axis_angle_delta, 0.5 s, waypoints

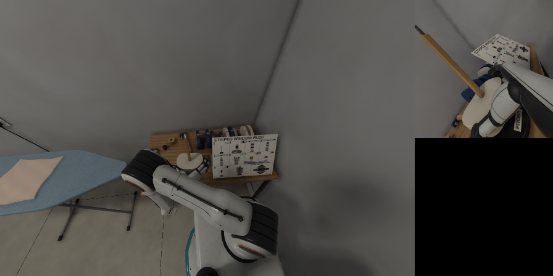R 501 205 127, 98 6 -20, 9 -99 12, 136, tips 21 -44 155, 30 174 159, 6 174 161, -18 175 155, -41 170 128. Base. Camera 17 149 920, 64 -8 -76, -13 -99 0

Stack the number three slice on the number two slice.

position: -2.4 -1.3 2.6; rotation: 0.43 -0.06 -0.90 3.4; thumb: 0.2 0.2 0.2; index: 0.0 -0.1 0.0; middle: 0.0 -0.1 0.0; ring: 0.0 -0.1 0.1; little: -0.1 0.1 -0.1
base: 0.0 0.0 0.0
